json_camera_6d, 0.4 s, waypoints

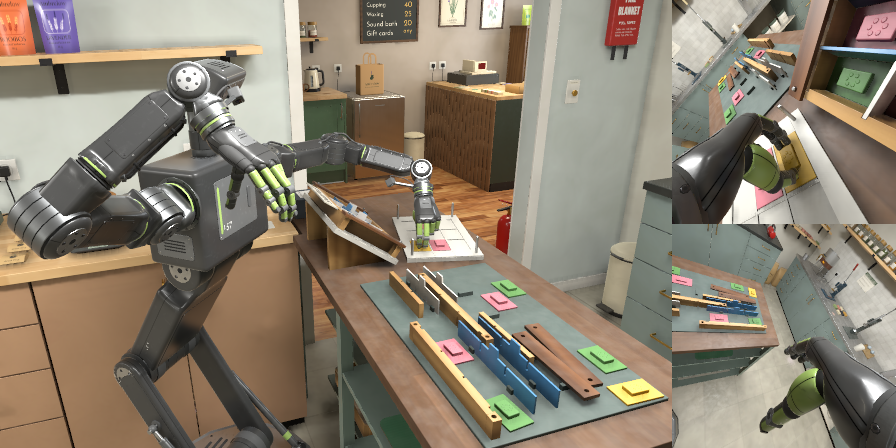R -128 -29 886, 3 93 37, 91 13 -39, 96, tips 15 -12 123, 21 106 124, 4 106 125, -13 107 122, -28 104 102. L 264 54 1644, 3 93 36, -3 -36 93, 35, tips 15 -21 124, 23 -71 125, 6 -71 125, -11 -43 56, -22 -42 51. Base. Camera 687, -3 -93 -36
{"right": {"position": [-0.128, -0.029, 0.886], "rotation": [0.406, -0.345, 0.846, 0.913, 0.126, -0.387], "gripper": 0.096, "thumb": [0.015, -0.012, 0.123], "index": [0.021, 0.106, 0.124], "middle": [0.004, 0.106, 0.125], "ring": [-0.013, 0.107, 0.122], "little": [-0.028, 0.104, 0.102]}, "left": {"position": [0.264, 0.054, 1.644], "rotation": [-0.999, 0.034, -0.015, -0.026, -0.359, 0.933], "gripper": 0.035, "thumb": [0.015, -0.021, 0.124], "index": [0.023, -0.071, 0.125], "middle": [0.006, -0.071, 0.125], "ring": [-0.011, -0.043, 0.056], "little": [-0.022, -0.042, 0.051]}, "base": [0.000, 0.000, 0.000]}

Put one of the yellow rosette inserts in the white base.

{"right": {"position": [-0.128, -0.029, 0.886], "rotation": [0.406, -0.345, 0.846, 0.913, 0.126, -0.387], "gripper": 0.096, "thumb": [0.015, -0.012, 0.123], "index": [0.021, 0.106, 0.124], "middle": [0.004, 0.106, 0.125], "ring": [-0.013, 0.107, 0.122], "little": [-0.028, 0.104, 0.102]}, "left": {"position": [0.264, 0.054, 1.644], "rotation": [-0.999, 0.034, -0.015, -0.026, -0.358, 0.933], "gripper": 0.046, "thumb": [0.015, -0.014, 0.125], "index": [0.023, -0.077, 0.126], "middle": [0.006, -0.078, 0.126], "ring": [-0.011, -0.042, 0.057], "little": [-0.022, -0.042, 0.051]}, "base": [0.000, 0.000, -0.001]}
